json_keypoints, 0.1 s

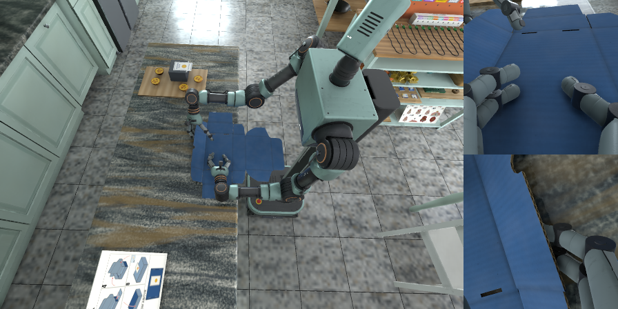R 589 -71 901, -4 50 -86, 93 -29 -21, 76, tips 0 -96 132, 12 -1 139, -12 -5 137. L 462 43 898, 13 -94 -32, -98 -8 -16, 43, tips 0 30 145, 12 -29 146, -12 -30 146. Base. Camera 411 538 1910, -2 -45 -89, -100 -2 3
{"right": {"points": [594.2, -130.8, 1004.7, 544.4, -56.8, 911.1, 634.2, -84.7, 890.8], "thumb": [0.0, -95.8, 132.3], "index": [11.5, -0.6, 138.8], "middle": [-11.5, -4.5, 136.9]}, "left": {"points": [446.2, 155.4, 937.0, 430.9, 40.3, 893.4, 492.6, 45.4, 903.5], "thumb": [0.0, 30.5, 145.3], "index": [11.5, -29.0, 146.3], "middle": [-11.5, -29.7, 146.2]}, "base": [0.0, 0.0, 0.000]}

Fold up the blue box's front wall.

{"right": {"points": [594.2, -132.1, 1006.4, 552.7, -61.4, 910.4, 626.5, -83.6, 894.4], "thumb": [0.0, -96.2, 132.0], "index": [11.5, -14.2, 130.8], "middle": [-11.5, -7.1, 134.3]}, "left": {"points": [445.5, 155.9, 925.4, 429.6, 41.9, 879.4, 491.3, 46.8, 888.3], "thumb": [0.0, 31.1, 145.3], "index": [11.5, -29.2, 146.1], "middle": [-11.5, -29.3, 146.4]}, "base": [0.0, 0.2, 0.000]}
